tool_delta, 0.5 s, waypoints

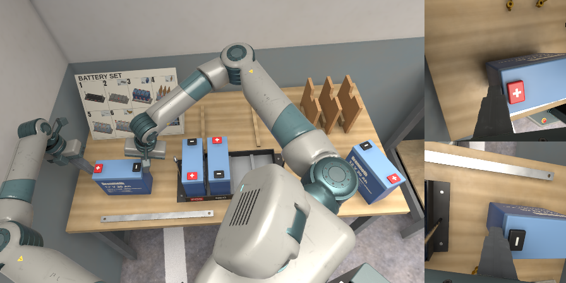R -297 919 493, -24 97 0, -97 -24 0, 0. L -503 918 493, 24 97 0, 97 -24 0, 0. Base. Camera 1072, -5 84 55, 100 6 0

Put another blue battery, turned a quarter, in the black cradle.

R502541406494500500500 L504544409495500502500 B500500500
